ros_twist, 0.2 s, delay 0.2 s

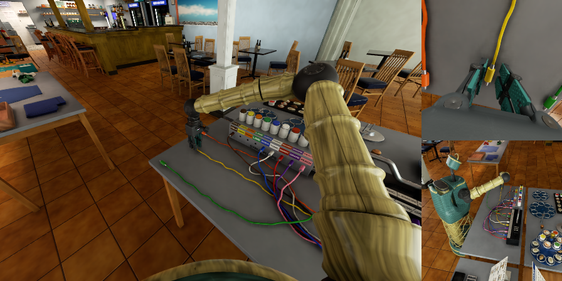R 808 -85 862, 0 0 -100, -60 80 1, 27. Base. Camera 134 -20 1426, 76 -17 -62, -22 -97 0

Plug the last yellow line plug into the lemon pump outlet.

twist: {linear: {x: 0.000, y: 0.000, z: -0.036}, angular: {x: 0.00, y: 0.00, z: 0.00}}
gripper: {position: 0.027}
cmd_vel: {linear: {x: 0.000, y: 0.000}, angular: {z: 0.00}}
